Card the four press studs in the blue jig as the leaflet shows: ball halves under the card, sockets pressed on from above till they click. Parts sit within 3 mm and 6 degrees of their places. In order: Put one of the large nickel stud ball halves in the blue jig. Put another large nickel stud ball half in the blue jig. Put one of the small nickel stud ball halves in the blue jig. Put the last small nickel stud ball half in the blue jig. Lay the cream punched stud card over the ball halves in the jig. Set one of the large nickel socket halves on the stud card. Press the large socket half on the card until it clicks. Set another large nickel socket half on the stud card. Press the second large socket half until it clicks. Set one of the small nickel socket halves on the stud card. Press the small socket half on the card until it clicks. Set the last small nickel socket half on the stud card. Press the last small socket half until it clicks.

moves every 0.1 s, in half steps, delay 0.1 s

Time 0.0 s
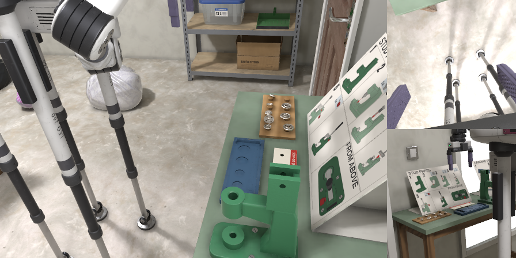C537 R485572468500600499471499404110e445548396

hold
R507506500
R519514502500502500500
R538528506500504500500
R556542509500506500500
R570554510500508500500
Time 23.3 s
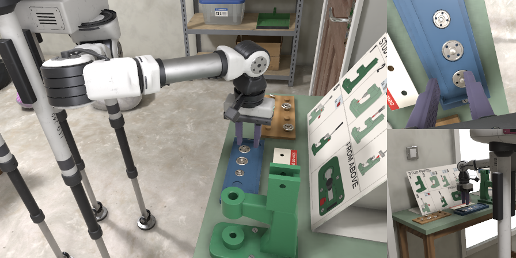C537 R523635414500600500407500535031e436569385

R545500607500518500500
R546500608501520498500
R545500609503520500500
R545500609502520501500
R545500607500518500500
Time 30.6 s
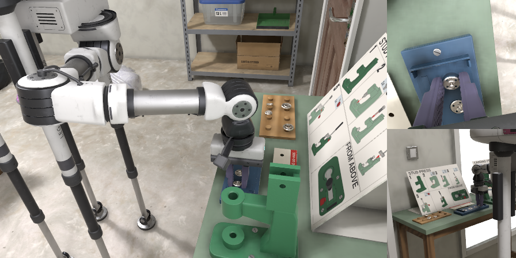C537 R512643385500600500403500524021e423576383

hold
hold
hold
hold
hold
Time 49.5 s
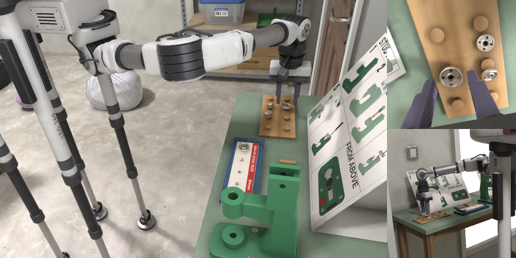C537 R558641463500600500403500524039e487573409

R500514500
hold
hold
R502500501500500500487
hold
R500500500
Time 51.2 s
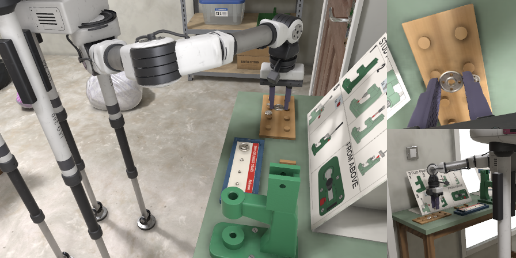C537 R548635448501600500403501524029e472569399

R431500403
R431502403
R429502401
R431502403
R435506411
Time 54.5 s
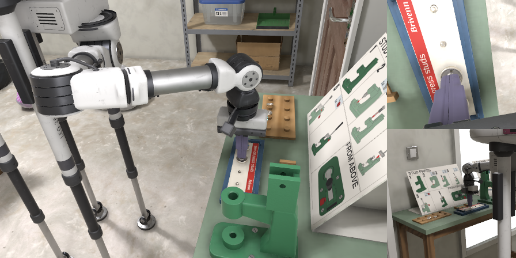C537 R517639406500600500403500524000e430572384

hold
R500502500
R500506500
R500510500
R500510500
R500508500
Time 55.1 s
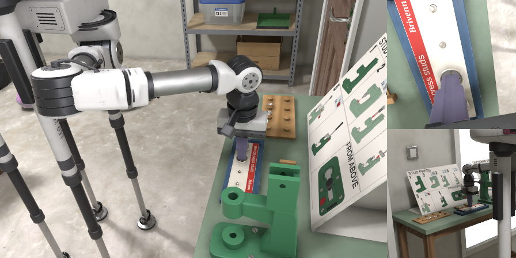C537 R517641406500600500403500524000e430572384

hold
hold
R500512500
R500520500
R500528500
R500536500
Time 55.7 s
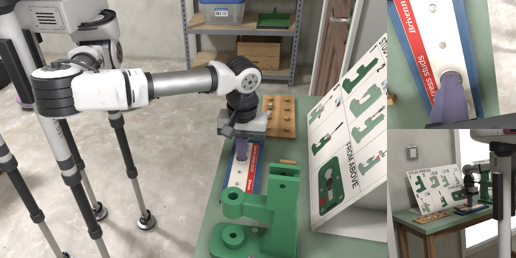C537 R517641406501600500403501524000e431573384

R500538500
R500538500
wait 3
R500508503
R504482508502500501531
R521464541
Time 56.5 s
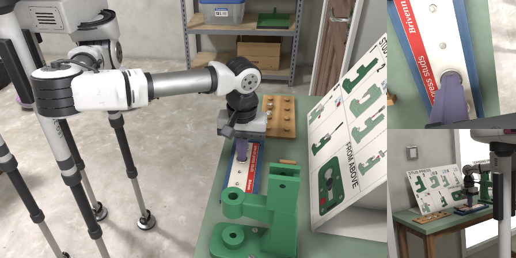C537 R517641406500600500403501524000e431573384

R538458576
R550476600
R553492605
R552498607
R552500607
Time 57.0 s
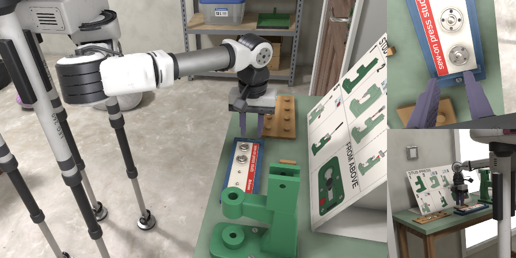C537 R527635424500600500403500524031e445568387

R553502605
R554502604
R549506597
R543512585
R529522557
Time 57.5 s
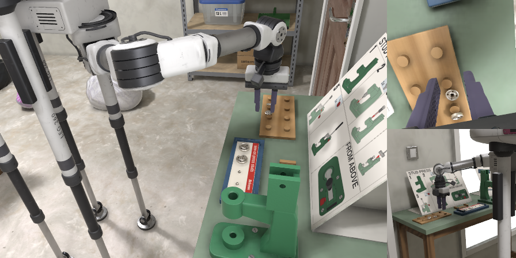C537 R540635450500600500403500524031e468568397

R514526531
R504518511
hold
hold
hold
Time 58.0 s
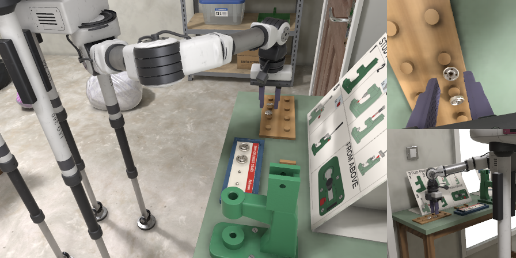C537 R544640459500600500403500524031e476570401

hold
R501510498
R501520498
R501526498
R500522500
R500516500
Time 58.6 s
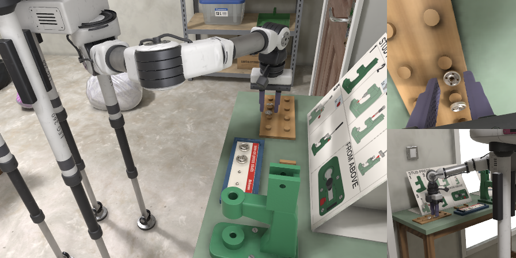C537 R544643458500600500403500524031e476571401

R500512500
hold
hold
hold
R500500500500500500486
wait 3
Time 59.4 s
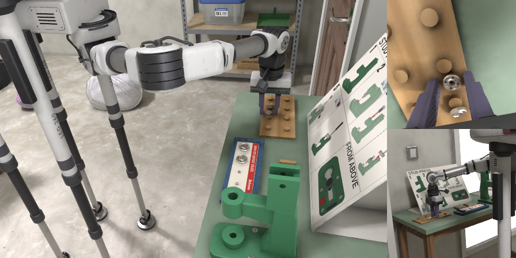C537 R544645458501600500403501524031e477573401

hold
hold
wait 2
R498486499500500500507
R496470495
R490454477
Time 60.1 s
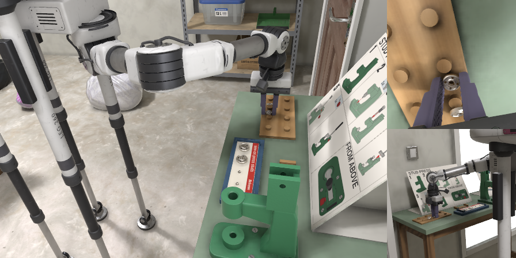C537 R544645458500600500403500524021e476572401

R480452457
R469464431
R460480414
R455492403
R455498401
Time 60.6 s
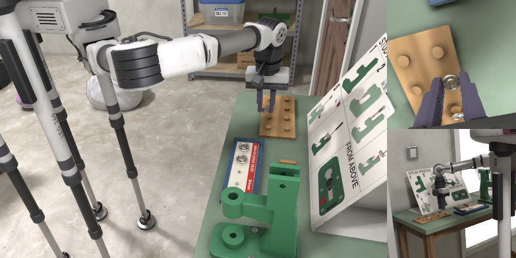C537 R538635446501600500403501524021e464568394

R456502402
R456502402
R455500403
R454500402
R454502402
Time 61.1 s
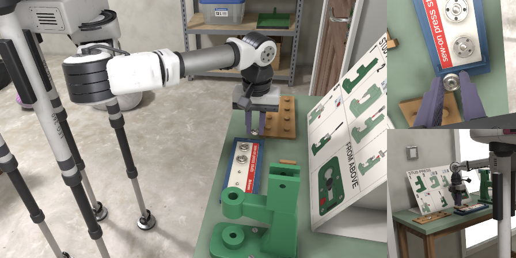C537 R527635421501600500403501524021e443569387

R457504405
R461508413
R467514427
R478522453
R488524476
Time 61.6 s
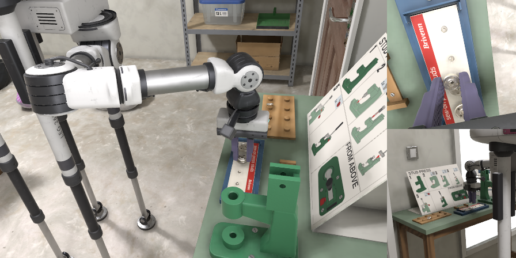C537 R516637398501600500403500524021e427572384

R496518492
hold
hold
hold
hold
R500506500
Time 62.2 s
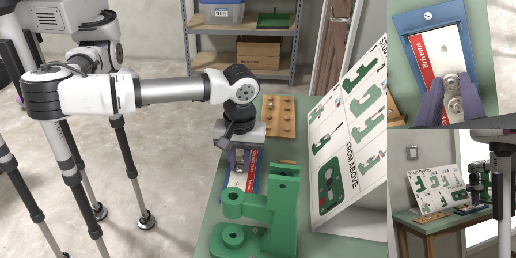C537 R515640395500600500403500524021e425573383

R500512500
R500512500
R502508501
hold
R500502500
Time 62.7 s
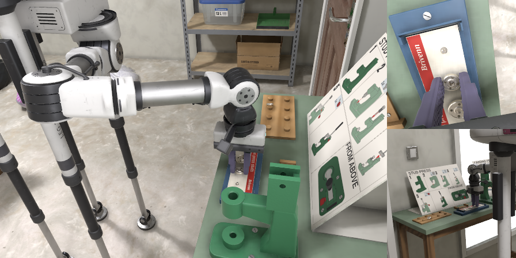C537 R515642395500600500403500524021e426574383

hold
hold
R500500500500500500510
R500500500500500500507
hold
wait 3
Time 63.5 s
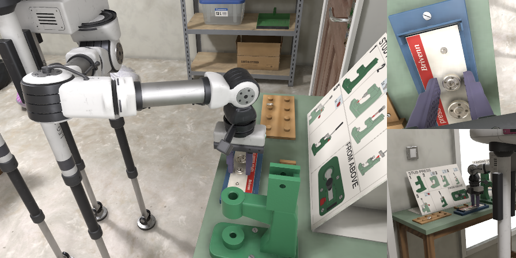C537 R515642395500600500403500524031e426574383

hold
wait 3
R500490500
R500480500500500500472
R500482500
hold
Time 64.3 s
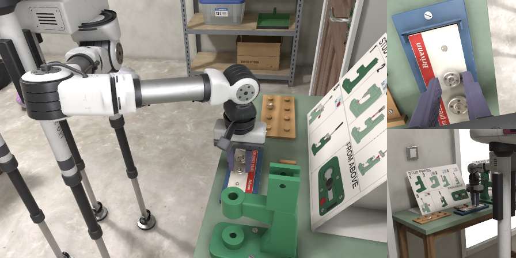C537 R515640395501600500403500524026e426574383

hold
hold
hold
hold
R500504500
R500510500
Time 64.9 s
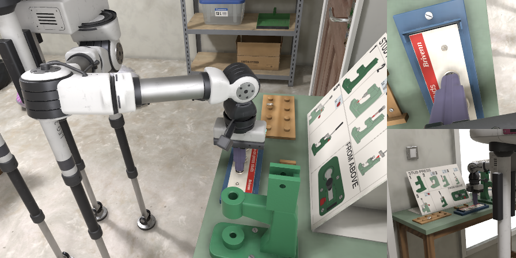C537 R515639395500600500403500524000e425573383

R500512500
R500510500
hold
hold
R500512500
R500520500
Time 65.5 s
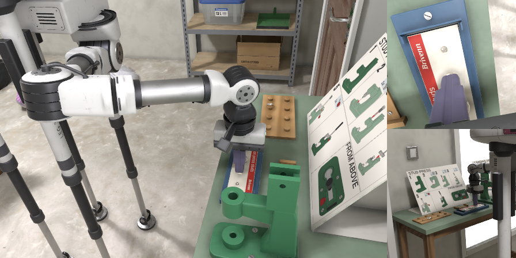C537 R515641395501600500403501524000e426574383

R500528500
R500536500
R500538500
hold
R500538500
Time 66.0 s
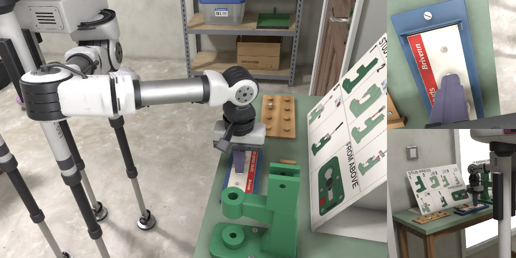C537 R515641395501600499403501524000e426574383

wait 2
R500512500
R501486506500500503531
R513468532496498502500
R527456563489498502500
R538470586485498504500
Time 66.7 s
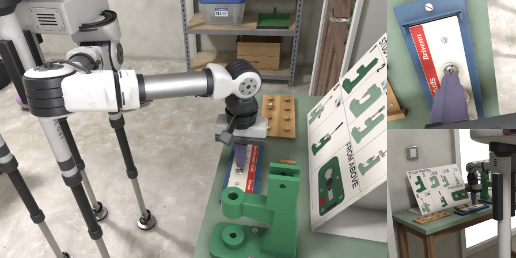C537 R516637399500600498403500523000e427572384

R542488594485498504500
R542498597483498502500
R539500597483498502500e596500522
R541500599482496504500e602508527
R542502597484496505500
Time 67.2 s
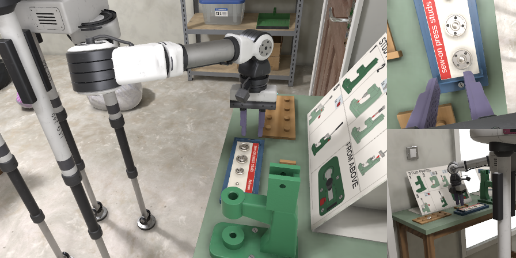C537 R527635423497598483402501522031e448565389

R542500597482498504500
R540498596483498502500
R540498596483498502500
R540500596485498504500
R542500597482496504500
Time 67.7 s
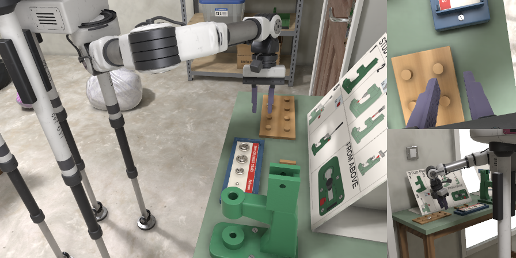C537 R537634447494595468402501519031e474563403

R540500596482496504500
R536506588485498504500
R530512573488498503500
R521520546492498501500
R512522524494498501500e522504534
